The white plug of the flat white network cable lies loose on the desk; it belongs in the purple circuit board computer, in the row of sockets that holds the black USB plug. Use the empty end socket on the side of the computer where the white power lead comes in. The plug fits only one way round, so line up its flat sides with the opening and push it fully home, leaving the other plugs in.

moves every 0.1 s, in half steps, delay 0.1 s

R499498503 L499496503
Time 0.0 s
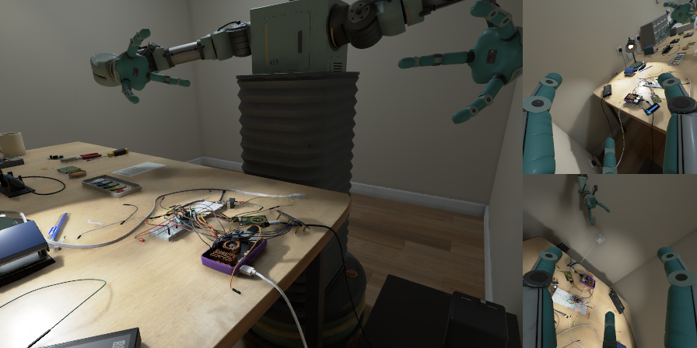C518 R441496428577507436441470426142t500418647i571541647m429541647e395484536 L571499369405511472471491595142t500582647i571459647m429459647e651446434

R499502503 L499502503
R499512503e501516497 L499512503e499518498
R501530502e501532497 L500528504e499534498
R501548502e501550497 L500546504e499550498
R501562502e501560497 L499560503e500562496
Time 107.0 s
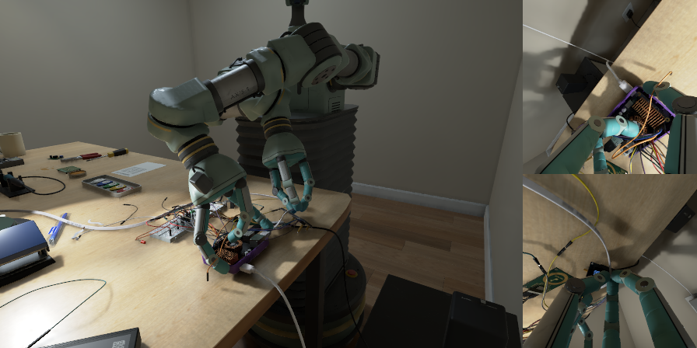C518 R516563387518584449567452443000t500492648i509505648m499506645e451522460 L496563352550582474423529443096t500560645i472516618m450444645e525492401

hold
Rt500510495
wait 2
L504496505t500451489i502499503m549555487
L507494505502502499500t500458493i507496509m541551493
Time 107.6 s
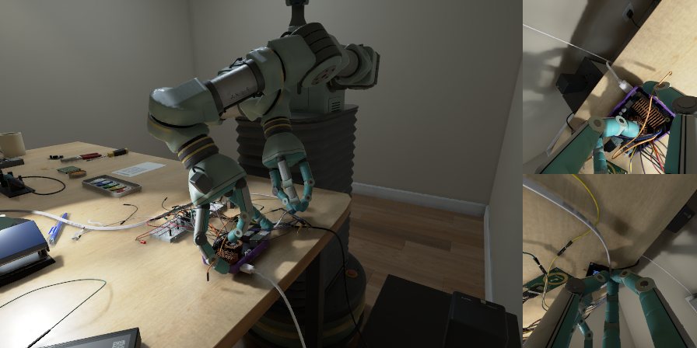C518 R516563387518584449567452443001t500492648i509505648m499506646e451522460 L496563352550582474423529443096t500560645i471516618m451444645e525492401

L509492505t500465496i511494513m532546498
L509492505503504496500t500472498i513492514m523540502
L507492505t500476499i511493511m517536503
Ri488493493m504493496 L507494505503502496500t500478499i508495507m514534504
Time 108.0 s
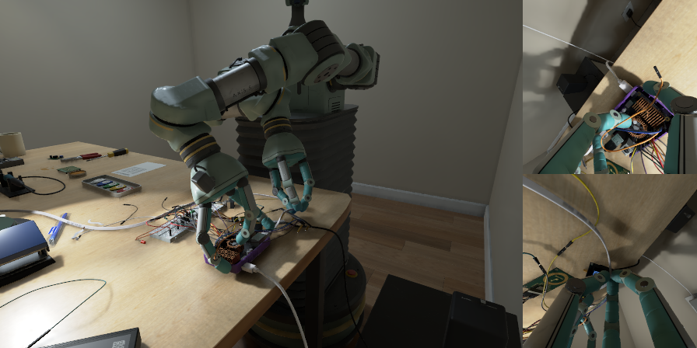C518 R516563387518584449567452443001t500492648i509505648m499506646e451522460 L497563352550582474423529444089t500561646i481511630m450445645e526491400

Rt500511495m504492496 Lt500479499i505497504m513531504
Ri487493493 Lt500480498i504498502m514529503
Ri487492493m505492496 Lt500480499i503498502m515527504
Rt500511494i487492492 Lt500481500m516525504
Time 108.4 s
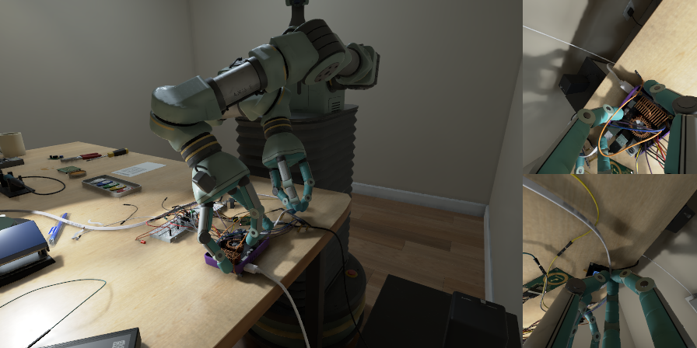C518 R516563387518584449567452443001t500492648i509506648m499506646e451522460 L498563353551582475423531445085t500562646i490506637m441450645e526490400

Rt500512494i486492492m506491495 Lt500483500i502499502m516524504
hold
hold
Rt500513493i485491491m507491494
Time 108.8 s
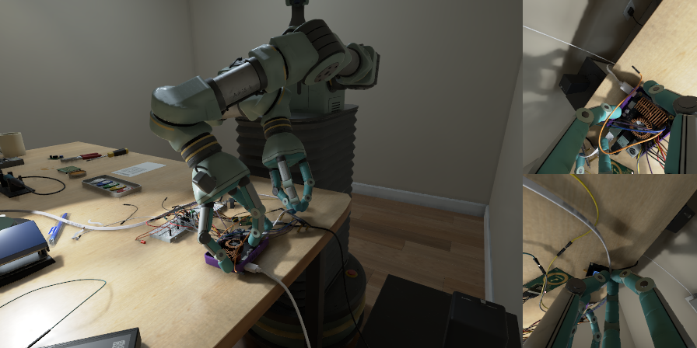C518 R516563387518584449567452443001t500492648i509506648m499506646e451522460 L498563353551582475423532445084t500562646i492505639m439451644e526490400

Lm517523504
hold
Ri484491491 Lm517523504
Rm508490494 Lt500484500
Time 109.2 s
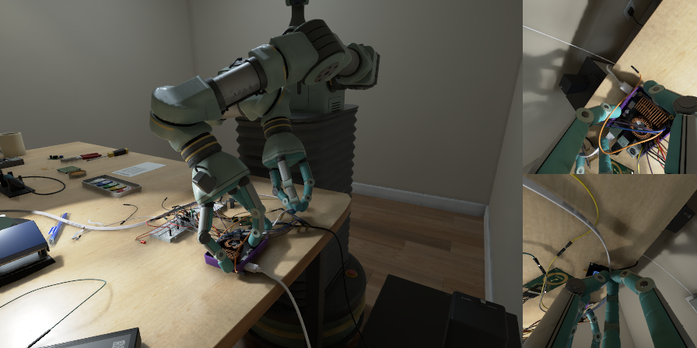C518 R516563387518584449567452443001t500492648i509506648m499506646e451522460 L498563353551582475423532445084t500561646i492505639m438451644e526490400

Rt500514493i484490490m508490493 Lm517523504
Ri483490490
Rt500514492
Ri483490489m509490492
Rt500515492m509489492
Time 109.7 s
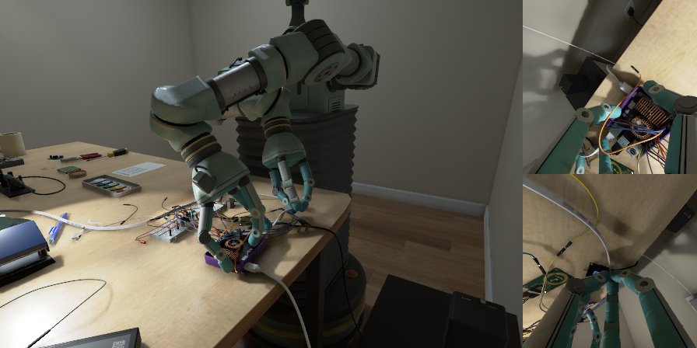C518 R516563387518584449567452443000t500492648i509505648m499506645e451522460 L498563353551582475423532445084t500561646i492505639m438451644e526490400

Ri482490489m510489492
hold
Ri482489488
Rt500516491i481489488m511489491
hold
hold
Rt500517491i480489487m512488491
hold
Ri480488487
Rm512488490
Rt500517490i479488486
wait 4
L504494505502502499500t500485500i503498502m518520504
L508490507t500486500i517490507m518521504
L510488506504504498500t500495500i545474510m514518503
L510488506t500490500i548472505m518521502
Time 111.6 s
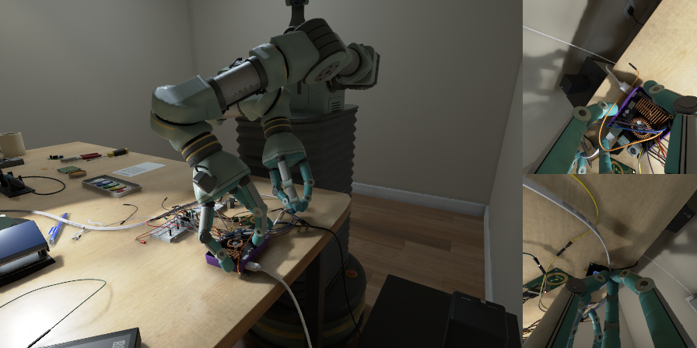C518 R516563387518584449567452443000t500492648i509505648m499506645e451522460 L498562353552582475422533446084t500563646i508495646m439452644e527489400

L507490505t500497501i544475501m513518502
Lt500503501i533481498m506515503
Lt500513501i528484498m498511504
Lt500513500i521488499m494509504
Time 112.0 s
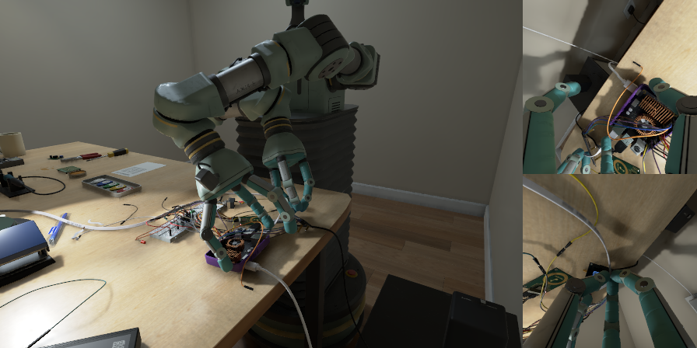C518 R516563387518584449567452443000t500492648i509505648m499506645e451522460 L499561353552582475422533447122t500571646i553470648m438458645e527489400

Lm493506503
L502496504t500502500m494504501
Lm494502500
Lt500498501
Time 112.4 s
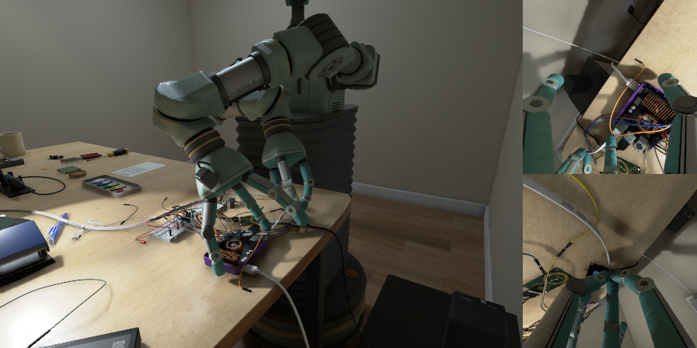C518 R516563387518584449567452443000t500492648i509505648m499506645e451522460 L499561353552582475422533447142t500581646i569460647m433464648e528488399

Lm495500499
Lt500502500i502499499m493498498
Lm493497498
Lm493497497
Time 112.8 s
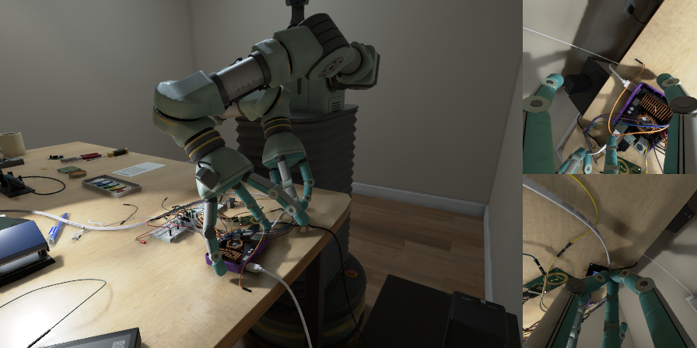C518 R516563387518584449567452443000t500492648i509505648m499506645e451522460 L499561353552582476422534448142t500581646i570460646m429462648e528488399

Lm495498497
Lm496498497
L500494504m497498498
L502486504m497498498
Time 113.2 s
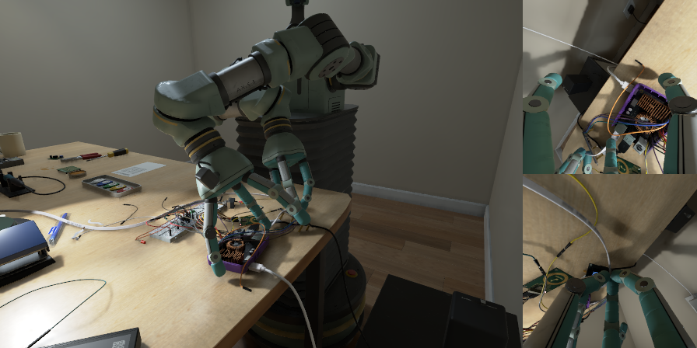C518 R516563387518584449567452443000t500492648i509505648m499506645e451522460 L499561353552582476422534447142t500583646i571459646m426459646e528488399

L504468503m498498499
L507450501m501499500
L515430499m503500501
L521418498m504501501
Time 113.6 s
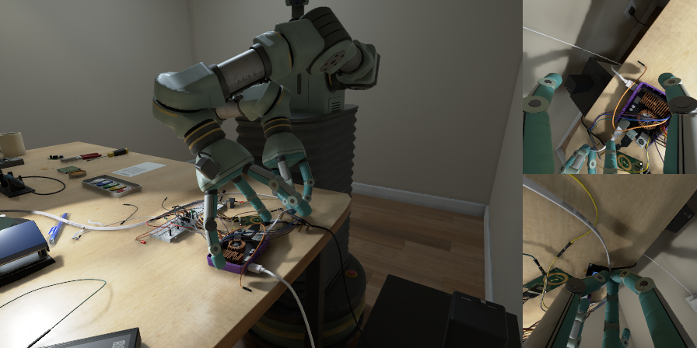C518 R516563387518584449567452443000t500492648i509505648m499506645e451522460 L500556353552582475422533447142t500583646i571459646m425458645e528486399

L529418499e530456492
L531424500e536462492
L529440499
L524456499
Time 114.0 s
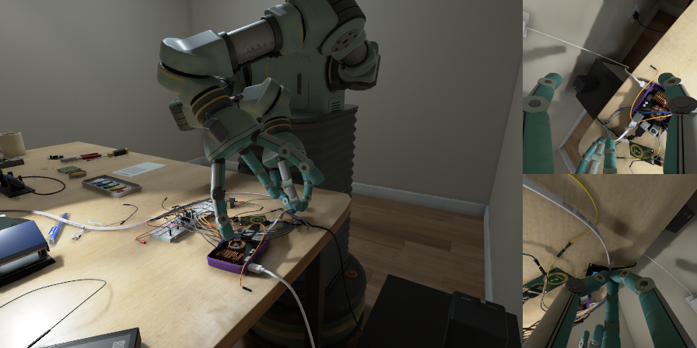C518 R516563387518584449567452443000t500492648i509505648m499506645e451522460 L504543352551582475422533447142t500583646i571459646m429459646e535476398

L514472502
L508484503
hold
hold
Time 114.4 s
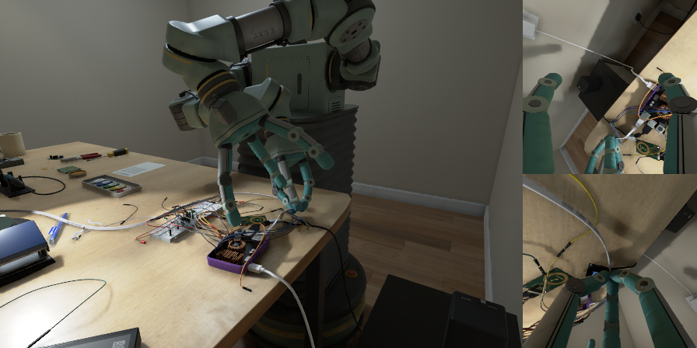C518 R516563387518584449567452443000t500492648i509505648m499506645e451522460 L506540352551582475422533447142t500583646i571459646m429459646e537474398

hold
R502496504
R503494507
R505494511
R506494513
R506494513
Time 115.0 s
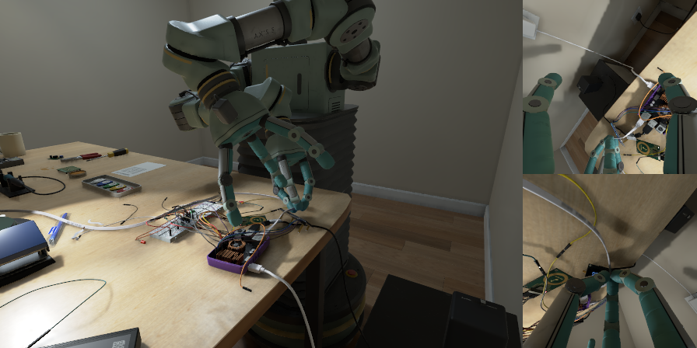C518 R516563387518584449567452443000t500492648i509505648m499506645e451521460 L506540352552582475422533447142t500583646i571459646m429459646e537473398

R505494511
R504494509
R503494507
R502494508
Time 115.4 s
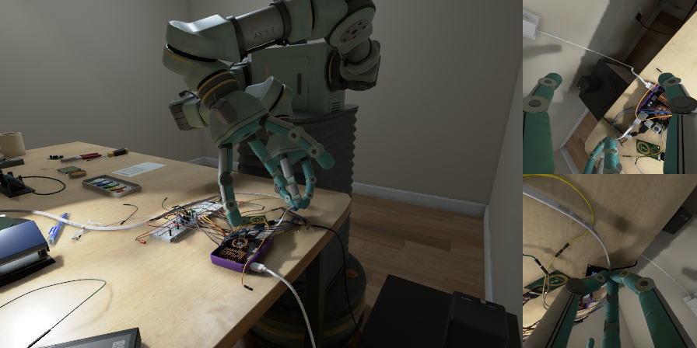C518 R517562389518584449567452443000t500492648i509505648m499506645e451521460 L506540352552582475422533447142t500583646i571459646m429459646e537473398

hold
R500496504
hold
hold
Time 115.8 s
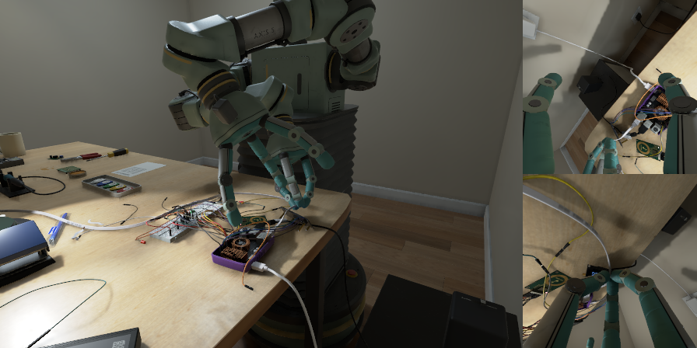C518 R517562389518584449567452443000t500492648i509505648m499506645e451521460 L506540352552582475422533447142t500583646i571459646m429459646e537473398

R497498499
R496500495
R492500493
R492502493i480489487m512489490
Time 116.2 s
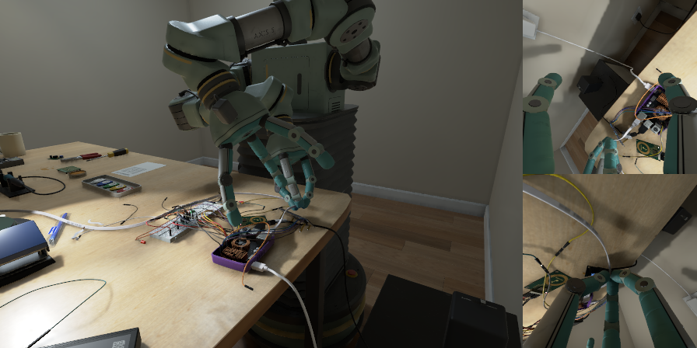C518 R517562388518584449567452443000t500492648i509505648m499506645e451521460 L506540352552582475422533447142t500583646i571459646m429459646e537474398

R493500495t500511493i486492490m506493493
Rt500498497i498499496m494500499
Rt500490498i507504498m486505501
Rt500488499i508505499m484506503
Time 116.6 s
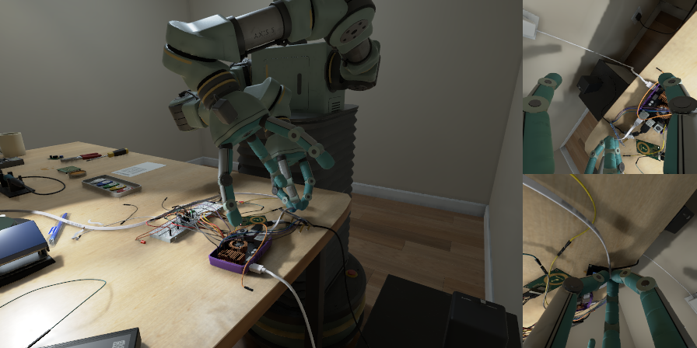C518 R516563387518584449567452443002t500489647i510505647m498506643e451522460 L506540352552582475422533447142t500583646i571459646m429459646e537474398

Rt500490500i508505501m483505504
Rt500496501i504503501m493501502
Rm498500500
Rt500497500i503502500m499501499
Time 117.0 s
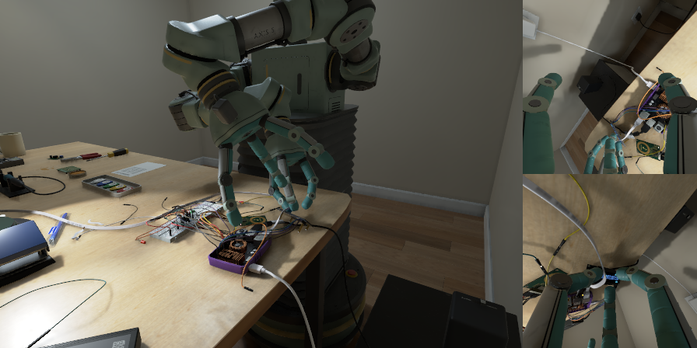C518 R516563387518584449567452443025t500480646i517510647m481511647e451522460 L506540352552582475422533447142t500583646i571459646m429459646e537474398

R498492505t500496500 L506494504
R498484510t500494500i503502500m497502500 L515490504
R495472518t500494500i503502500m496502500 L529484504
R493462526i504502500m496502500 L539478503
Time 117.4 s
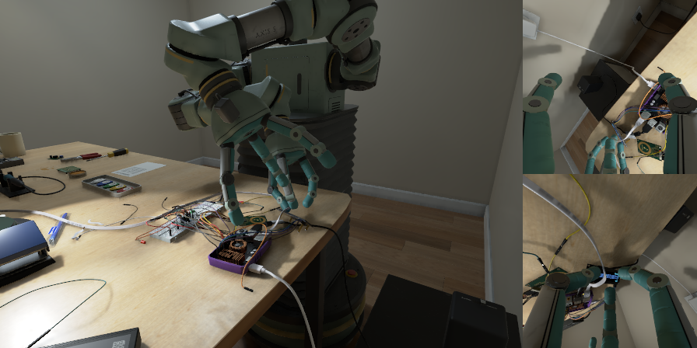C518 R516562388518584449567452443031t500475647i520512647m480512646e450521460 L507540352552582475422533447142t500583646i571459646m429459646e538473397

R484450536t500497500i504502500m496502500 L551472504
R479442548t500497500i505503500m496502500 L555468504
R465440561t500497500i505503500m495503500 L558468505
R455442573t500497500 L556468506
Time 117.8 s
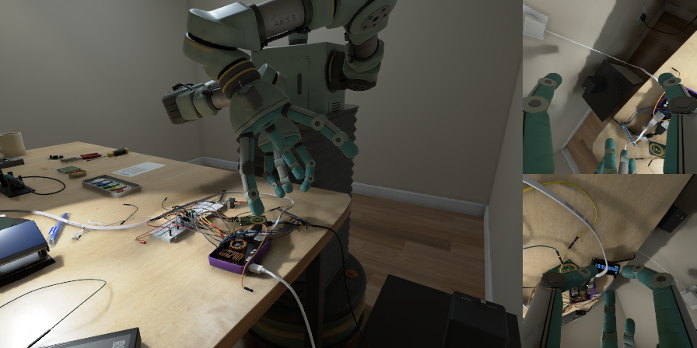C518 R514554393518584449567452443042t500470646i525514647m475514646e446517461 L515536352551582475422533447142t500583646i571459646m429459646e546469396

R441448580t500495500i504502500m495503500 L552472506
R432458584i503502500 L546474504
R430468581t500495500i505503500m495503500 L537478502
R435476572 L529482504
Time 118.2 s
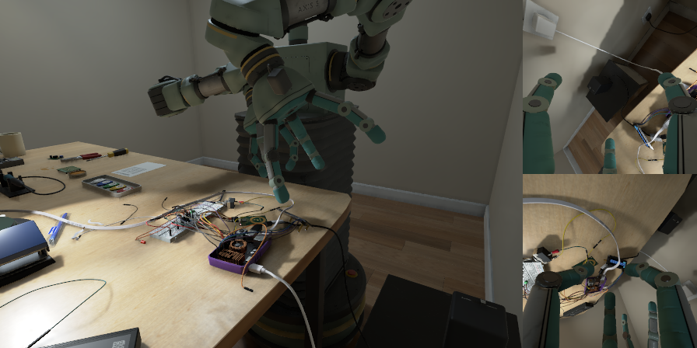C518 R503546407518584449567451443054t500465646i530517647m470518646e432512468 L524531352551582475422533447142t500583646i571459646m429459646e556464395

R447482555t500495500i505503500m495503500 L520488504
R459488540t500496500 L512492503
R476492525
hold
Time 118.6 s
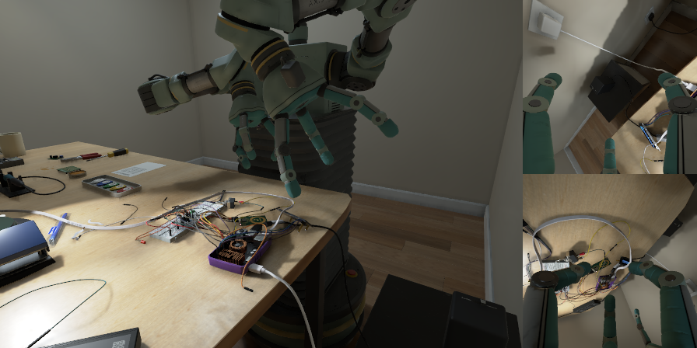C518 R496544414518584449567452443064t500460647i535520647m465520646e424511474 L526530352551582475422533447142t500583646i571459646m429459646e559463395

R496496506
hold
hold
hold
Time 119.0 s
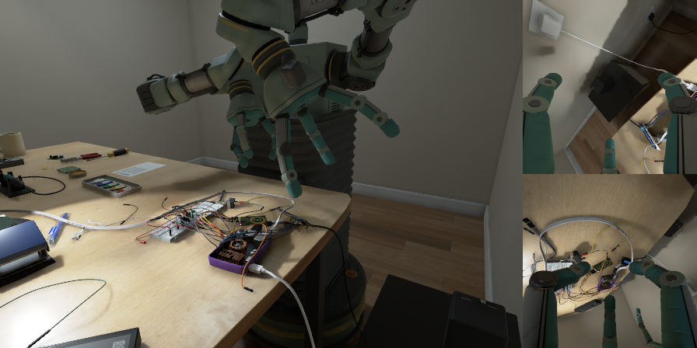C518 R496544415518584449567452443065t500460647i535520647m465520646e424511474 L526530352551582475422533447142t500583646i571459646m429459646e559463395

hold
L499496503
hold
hold
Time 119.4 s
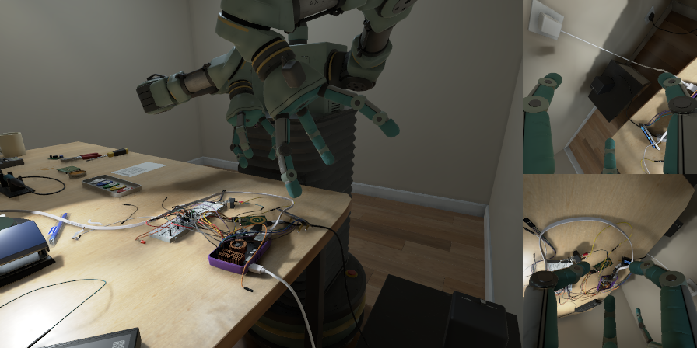C518 R495544415518584449567452443065t500460647i535520647m465520646e424511474 L526530352551582475422533447142t500583646i571459646m429459646e559463395

hold
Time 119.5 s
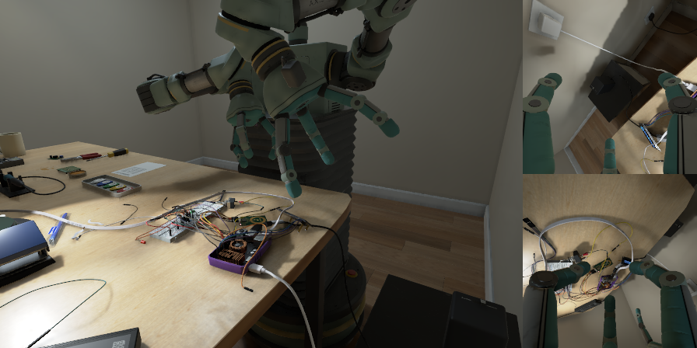C518 R495544415518584449567452443065t500460647i535520647m465520646e424511474 L526530352551582475422533447142t500583646i571459646m429459646e558463395

hold
hold
hold
hold
hold
L500496504
hold
hold
L499496503
done
